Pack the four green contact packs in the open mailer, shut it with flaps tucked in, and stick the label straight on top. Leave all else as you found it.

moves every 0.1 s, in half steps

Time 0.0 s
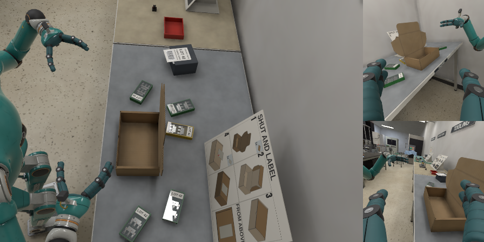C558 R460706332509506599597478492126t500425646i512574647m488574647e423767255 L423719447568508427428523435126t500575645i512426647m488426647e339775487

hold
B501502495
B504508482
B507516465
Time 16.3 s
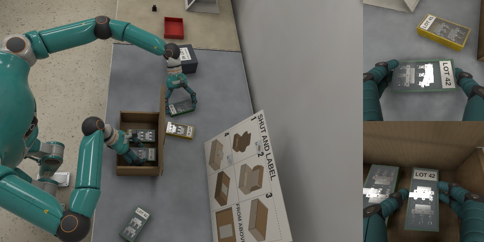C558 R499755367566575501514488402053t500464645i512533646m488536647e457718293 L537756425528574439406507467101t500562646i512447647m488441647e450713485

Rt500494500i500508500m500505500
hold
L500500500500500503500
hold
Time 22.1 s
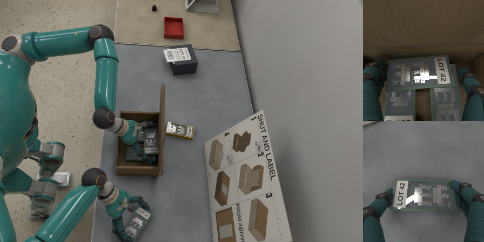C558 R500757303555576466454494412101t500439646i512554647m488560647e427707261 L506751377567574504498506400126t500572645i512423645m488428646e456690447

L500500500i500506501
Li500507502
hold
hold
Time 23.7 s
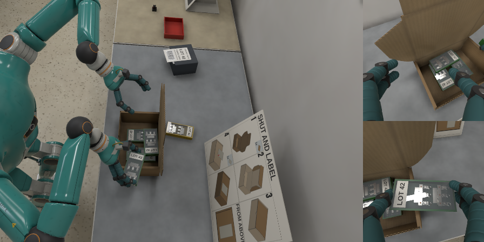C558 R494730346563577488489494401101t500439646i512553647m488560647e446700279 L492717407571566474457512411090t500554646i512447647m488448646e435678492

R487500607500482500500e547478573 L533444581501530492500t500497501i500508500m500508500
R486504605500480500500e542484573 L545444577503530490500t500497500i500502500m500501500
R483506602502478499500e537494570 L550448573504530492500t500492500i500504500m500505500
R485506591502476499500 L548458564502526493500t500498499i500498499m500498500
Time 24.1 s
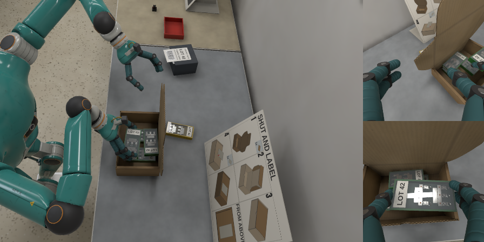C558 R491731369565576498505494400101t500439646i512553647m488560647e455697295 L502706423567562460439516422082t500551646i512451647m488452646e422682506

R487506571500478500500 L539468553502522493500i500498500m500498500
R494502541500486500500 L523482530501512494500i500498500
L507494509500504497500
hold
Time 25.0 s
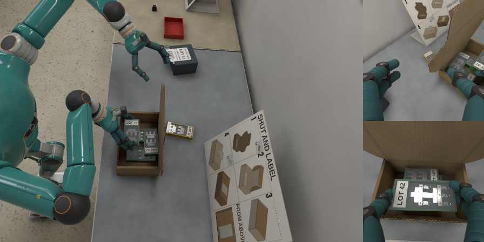C558 R490731376565576504513494401101t500439646i512553647m488560647e458698301 L506702428566560455434518427086t500552645i512449647m488450647e420685509

hold
hold
hold
R501524502500502500500 Lt500490500i500508500m500509500
R504550505500504500500 Lt500487500i500512500m500512500
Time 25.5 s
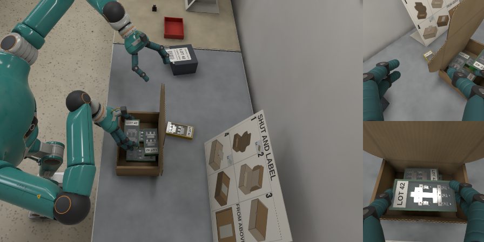C558 R490733376565576503512494401101t500439646i512553647m488560647e459699301 L506702428566560455434518427083t500550645i512450647m488451647e420685509

R507564505500504500500 Lt500488500i500512500m500512500
R507564505 Li500511500m500505500
R505552503 Lt500497500i500505500m500505500
R504538502 Lt500496500i500504500m500505500
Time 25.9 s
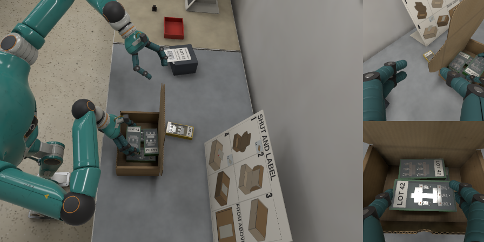C558 R491746377564576502510494401101t500439646i512553647m488560647e460706302 L506703428566560455434518427059t500539645i512464647m488462647e420685509

R503526500 Lt500497500m500503500
R500520500t500514501i500493500m500484501 Lt500491499i500507499m500507499
R498510501t500505501i500498501m500495501 Lt500497500i500503500m500503500
Rt500499500i500501500m500501500 Lt500501500i500500499m500501500
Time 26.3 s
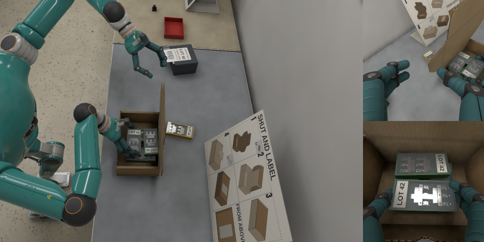C558 R492751377565576502510494401102t500439646i512554647m488560647e461709302 L506702428566560455434518427047t500532645i512468646m488468646e420685509

R500500500t500498500i500502500m500502500 Li500498500
Rt500497500i500504500m500503500 Lt500502500m500498500
Rt500496500i500505500m500504500
Rt500491500i500515500m500510500
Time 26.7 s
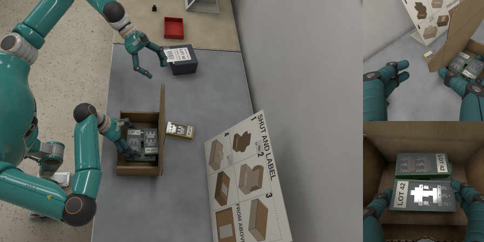C558 R492751377565576502510494401109t500435646i512557647m488564646e461709302 L506702428566560455434518427052t500535645i512467646m488466646e420685509

Rm500506500
Rt500496499
Ri500503499
hold
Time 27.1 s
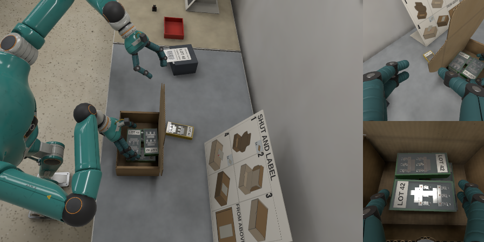C558 R492751377565576502510494401125t500428646i512570647m488570646e461709302 L506702428566560455434518427052t500535645i512466646m488466646e420685509

hold
hold
hold
R494468499 Lt500492500i500508500m500508500
R492434496 Lt500498500i500501500m500501500
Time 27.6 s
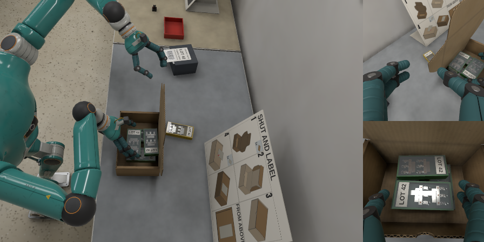C558 R491746377565576502511494401125t500429645i512570647m488570647e461707302 L506703428566560455434518427046t500532645i512470646m488469646e420685509

R495414481500494497500 Lt500493499i500505499m500506499
R500412462499486496500t500505500i500496500m500496500e467450442 Lt500496500i500505500m500505500
R507420438499476493500t500513500i500488500m500488500 Li500504500m500504500
R517432421500468490500i500488500m500488500 Lt500497501i500504501m500504501
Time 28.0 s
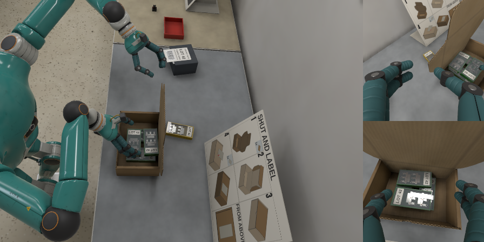C558 R492728367567573511524493403109t500437645i512563647m488562647e454698291 L506703428566560455434518427037t500527645i512474646m488473646e420685509

R522438414500464490500t500509500i500489500m500489500 Lt500499500i500500501m500501500
R526436416498464491500t500505500i500489500m500488500 Lt500493498i500505499m500505499
R531432423498466491500t500504500i500488500m500488500 Lt500498500i500503500m500503500
R536430429500466490500t500505500i500488500m500488500 Lt500495499i500505499m500504499
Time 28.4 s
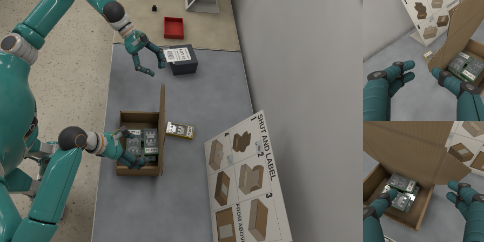C558 R498713350567568529547490412087t500444646i512549647m488548647e435697269 L506702428566560455434518427029t500523645i512477646m488477646e420685509

R540430438499464488500t500507500i500495500m500495500 Lt500501501i500500501m500500501
R545430450499464488500t500508500i500495500m500495500e466492479
R553428464499464488500t500509500e493492498
R560426476499464488500t500499500i500498500m500498500
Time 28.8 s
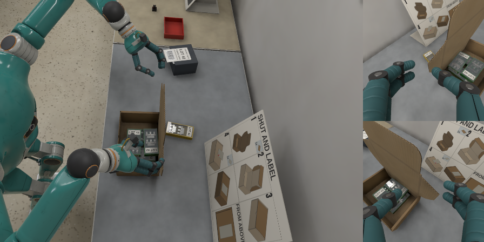C558 R508697340563562546568485428073t500453646i512543647m488543647e427695264 L506702428566560455434518427030t500524645i512477647m488477647e420685509

R567428491500462490500t500504500i500493500m500493500
R571428506499462488500i500499500m500499500
R572434520499464488500
R569440530500466487500i500499500m500499500
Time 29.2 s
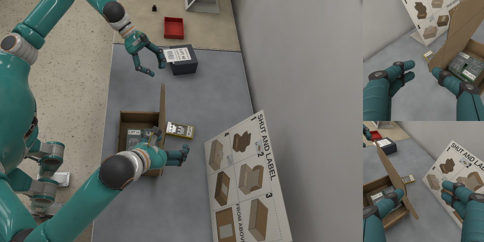C558 R523682342552558562584479449068t500456646i512541647m488541647e440695275 L506702428566560455434518427030t500524645i512477647m488477647e420685509

R564448536500466487500t500502500i500501500m500501500
R561456539499466488500
R551466536500472490500t500501500
R541474529501480492500
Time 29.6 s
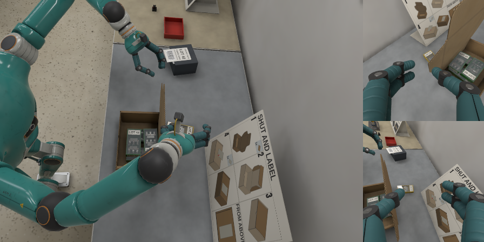C558 R534674349542555572591473468067t500457646i512541647m488541647e453688295 L506703428566560455434518427030t500524645i512477647m488477647e420685509

R531478524499484493500
R518488514499490496500
R507496505
hold
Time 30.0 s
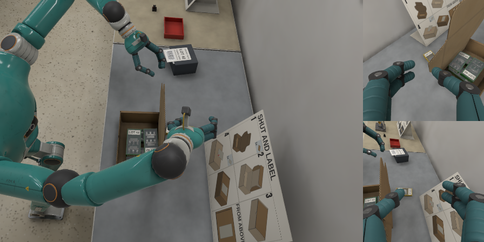C558 R538671353537554576592470476067t500457646i512541647m488541647e455682307 L506703428566560455434518427030t500524645i512477647m488477647e420685509

hold
hold
hold
hold
L500498500
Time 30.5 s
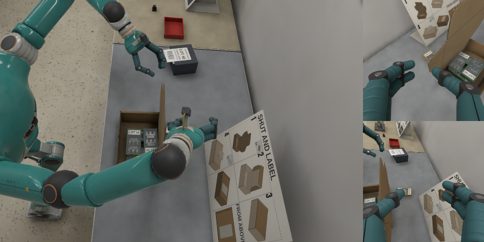C558 R538671352538554575592470475067t500457646i512541647m488541647e455683307 L506702428566560455434518427030t500524645i512477647m488477647e420685509

hold
hold
hold
B496499500
B484496500
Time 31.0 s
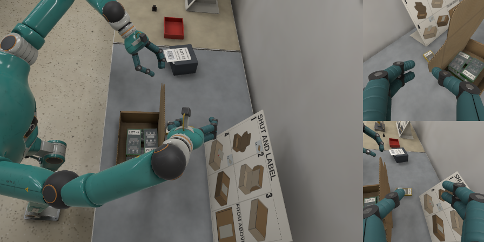C558 R538671352538554575592470475067t500457646i512541647m488541647e455683307 L506702428566560455434518427030t500524645i512477647m488477647e419685509

B468492499
L490494497 B457490498
B454489498
B459491498
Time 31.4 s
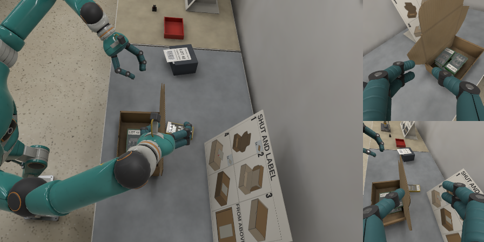C558 R520670346538553575592469475067t500457646i512541647m488541647e438683302 L489702423566560455434518428030t500524645i512477647m488477647e404685504

B473494499
B490498500
hold
hold
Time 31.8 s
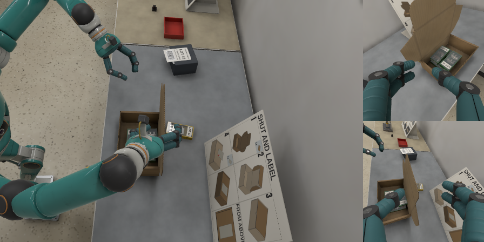C558 R514671345538554575592470475067t500457646i512541647m488541647e431683300 L483702421566560455434518428030t500524645i512477647m488477647e396685502

hold
hold
R497498500
hold
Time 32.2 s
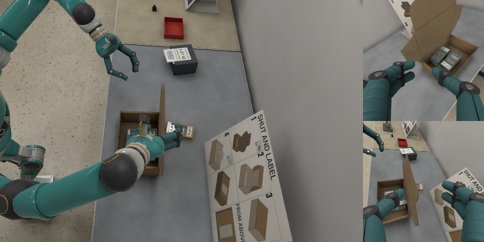C558 R514671345538554575592469475067t500457646i512541647m488541647e431683300 L483702421566560455433518428030t500524645i512477647m488477647e397685502

hold
hold
R497504500t500501500i500499500m500499500 L502498499500502500500
R490530497t500505500i500495500m500495500 L518490491500512497500
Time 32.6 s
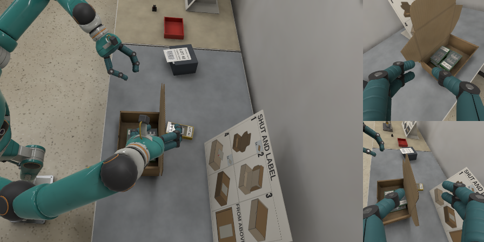C558 R514671345538554575592469475067t500457646i512541647m488541647e431683299 L483702421565560454433518428030t500524645i512477647m488477647e397685502

R486558495 L538482480501522494500
R499568498t500505500i500495500m500495500 L548478477501528492500
R511560504500498500500t500508500i500492500m500492500 L551474478501532492500
R511536507t500512500i500488500m500488500 L555470482501532492500
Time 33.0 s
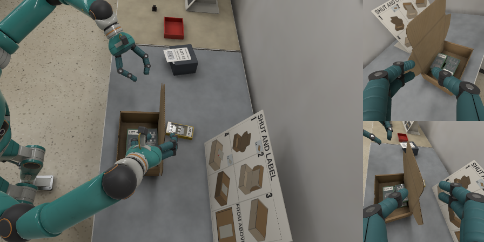C558 R514685345538554575592469475052t500465646i512534647m488533647e431695289 L494697416557557441420523445030t500524645i512477647m488477647e405686497

R505512503t500502500i500498500m500498500 L559466481501532492500
Rt500508498i500493499m500493499 L562462479503532490500
Rt500502500i500499500m500499500 L567462478501530489500
Rt500508499i500493499m500493499 L562468482501524492500
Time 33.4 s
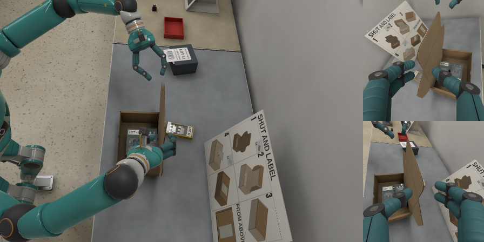C558 R514685345538554575592469476038t500472645i512528647m488527646e432695289 L507688411545555430411529465030t500524645i512477647m488477647e418688483

Rt500501501i500497500m500497500 L553476486501518494500
Rt500504499i500496499m500496499 L529484492
Rt500510497i500492498m500492498
Rt500499500i500500501m500501500
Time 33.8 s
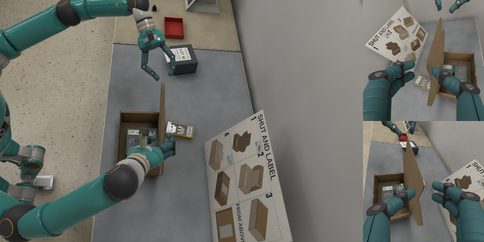C558 R514686345538554575592469476029t500477644i512523646m488523646e432695289 L512686409542554427409531471030t500524645i512477647m488477647e424688473

Rt500497501i500502501m500502501
L503500500
hold
R505506509500500497500 L501504492500500497500
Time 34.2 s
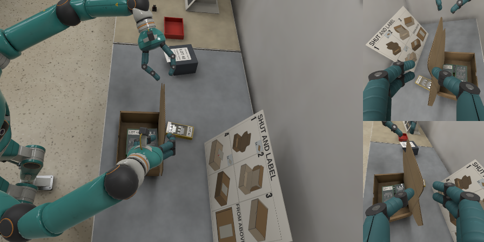C558 R514686345538554575592469476033t500475645i512524647m488524646e432695289 L513686409542554427410531470030t500524645i512477647m488477647e424688473

R513514523501500494500 L503514478499496493500
R515520529501502494500t500504500i500495500m500495500 L504522469499494493500
R509524531501502494500 L502522470499496496500e496502508
R502524529t500504500i500495500 L501520472t500496501i500506500m500506500
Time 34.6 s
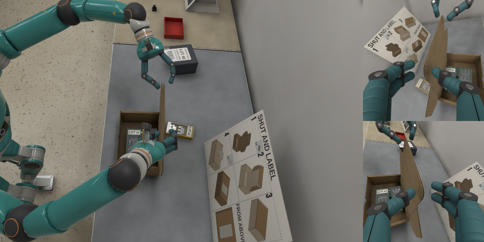C558 R517690352541552575590465475026t500478645i512521647m488520646e433699290 L513690403547552428412535468030t500524645i512477647m488477647e424689475

R498522527t500504500i500495500m500495500 L499520473
R497516522t500504500i500495500m500495500 L498518478t500495500i500506500m500506500
Rt500504500i500495500m500495500 L500510490t500494500i500506500m500506500
Rt500504500i500495500m500495500 Lt500494500i500506500m500506500
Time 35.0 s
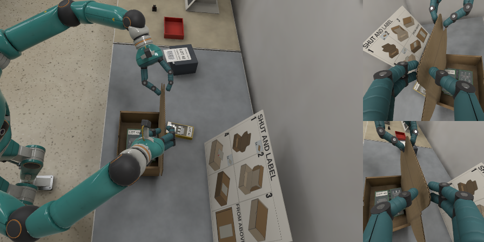C558 R516693355541552575590465475016t500482645i512515647m488515646e433701290 L513693399547552428412535468016t500517646i512484647m488484647e424690474

Rt500504500i500495500m500495500 Lt500494500i500506500m500506500
Rt500504500i500495500m500495500 Lt500494500i500506500m500506500
Rt500504500i500495500m500495500 Lt500494500i500506500m500506500
Rt500504500i500495500m500495500 Lt500494500i500507500m500506500
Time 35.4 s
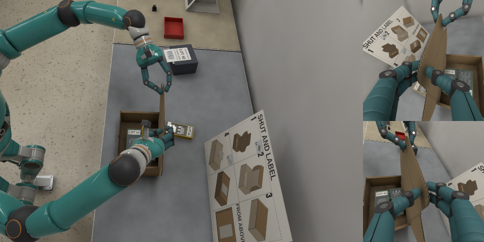C558 R516693355541552575590465475008t500486645i512511647m488510647e433701290 L513693399547552428412535468004t500511646i512490647m488490647e424690474

Rt500504500i500499500m500495500 Lt500498499i500504499m500504499
Rt500504500m500495500 Lt500494497i500505497m500503498
Rt500504500m500499499 Lt500489494i500508495m500506496
Rt500502499i500496498m500498498 Lt500486493i500510495m500508496
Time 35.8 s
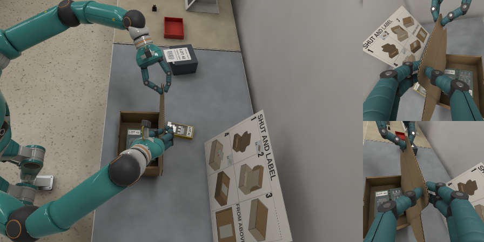C558 R516693355541552575590465475002t500490646i512511647m488508647e433701290 L513693399546552428412534468000t500510645i512492647m488493646e424690474

Rt500506497i500491497m500494497
Rt500510494i500488495m500489495 Li500511495
R500500500t500511495
Rt500511495i500490496
hold
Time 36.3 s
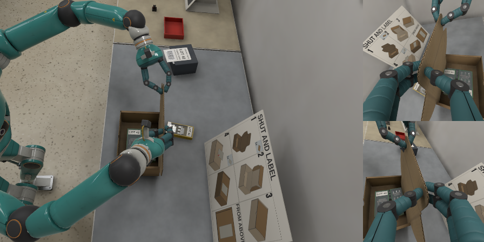C558 R516693355541552575590465475000t500491645i512508646m488506646e433701290 L513693399546552428412534468000t500509645i512492647m488494646e425690474

R494502499499498493500 L494498502501502492500
R482504499501498479500 L484500502503504478500
R472506497498496468500 L473502501505504468500
R469506496496494465500 L470504501506504465500
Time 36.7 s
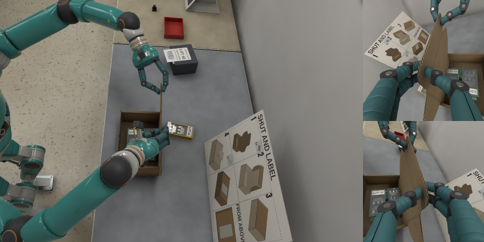C558 R513693355546547575585453477000t500491644i512508647m488506646e430705283 L510693399552547428417547471000t500509645i512492647m488494646e421691480

R472510497496494465500 L473506501508506465500
R475512497496494465500 L473508501511508466500
R475514497491494466500 L476510501512508467500
R478518497488494466500 L477514500514506466500i500512495m500505498
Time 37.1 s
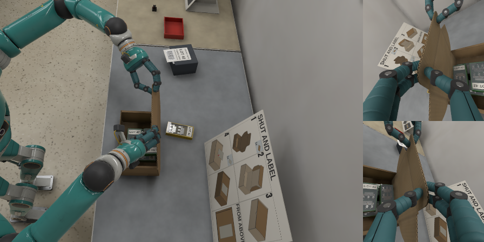C558 R507694355554537576571432483000t500491644i512510647m488505646e425710273 L504694399559538428430568479000t500509645i512491647m488495646e416693488

R483520498487496467500 L480518500515504468500
R485524497487498467500i500487495m500492497 L483522501517502466500
R488528497486498466500e475508471 L486524501518502468500
R490530497484498467500 L488526501518500468500t500489495i500514494
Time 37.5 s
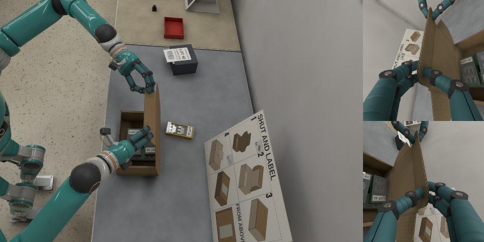C558 R503696355560530574554416490000t500492644i512510647m488506646e419713267 L500696399565530430447584487000t500508645i512490647m488494646e412694493

R496530498485500468500 L491530502518500468500
R499532498485502468500 L494532502519498470500
R500532497487504467500 L497530500517498469500m500508496
R502530499488504466500t500509496i500489495m500490495 L498530501515498468500
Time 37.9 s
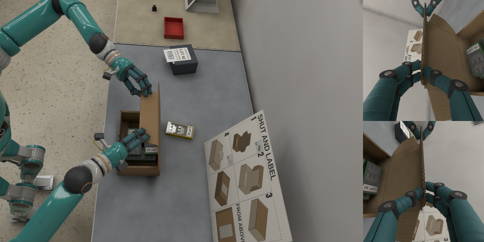C558 R501702355567521571528404501000t500492644i512508647m488507647e415716262 L498701398573521434472596499000t500507645i512491646m488493646e411697496

R504528499488504466500 L500530500515496468500e505544509
R508526497490506467500 L503530500514494469500
R510526497491506466500 L506530501512494467500
R510526497493506465500t500510495i500492497 L508530501511494466500e510582503
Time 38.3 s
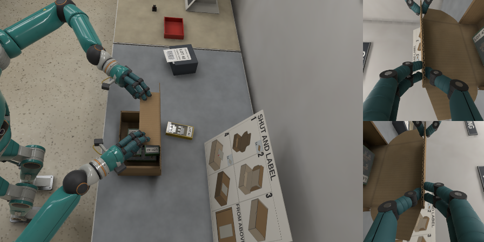C558 R501706356573508568503400508000t500491645i512507646m488506647e414722261 L498706398578508438497600509000t500508645i512492646m488493646e412708497

R513524497496506465500 L509530498510496467500e514612492
R518522496496508465500 L510530497508496468500e511648481
R519522495495508468500 L516532500508494468500e506670462
R519520498495508468500 L518532504508494468500e496668447
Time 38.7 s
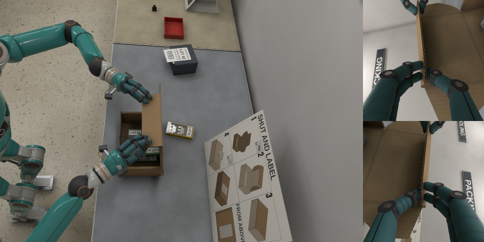C558 R504711356575493565479403513000t500491645i512507646m488506646e414737264 L500710398579492440522596515000t500508645i512492646m488492646e415736493

R518516496496506472500 L518528506506492475500i500510496e489632447
R512510496499504486500 L512522506503494488500e491572466
Le495528487
R502500496500502500500
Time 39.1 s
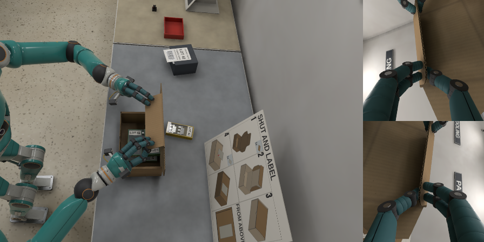C558 R506713356575484564467407516000t500490645i512506646m488506646e414746267 L502711398579483441533593518000t500508645i512492646m488492647e414753486

hold
Rt500512494i500494498
R501498494501500507500t500507497i500497499m500495498 L504510505500498510500t500494498i500506498m500506498
R498494494502498519500t500501500i500499500m500499500 L501506507497500522500t500499500i500501500m500501500
